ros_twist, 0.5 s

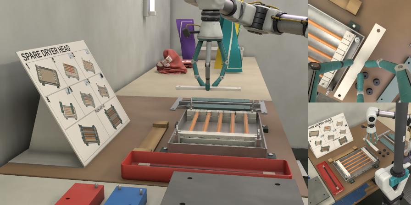R 497 -151 99, 1 0 -100, 3 -100 0, 28, tips 0 -23 199, 15 11 198, -16 11 198. Camera 368 1149 325, 22 -95 -21, -97 -23 0

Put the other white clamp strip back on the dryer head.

twist: {linear: {x: -0.064, y: 0.078, z: -0.092}, angular: {x: 0.00, y: 0.00, z: 0.00}}
gripper: {position: 0.014}
thumb: {thumb_x: 0.000, thumb_y: 0.000, thumb_z: 0.000}
index: {index_x: 0.000, index_y: 0.000, index_z: 0.000}
middle: {middle_x: 0.000, middle_y: 0.000, middle_z: 0.000}
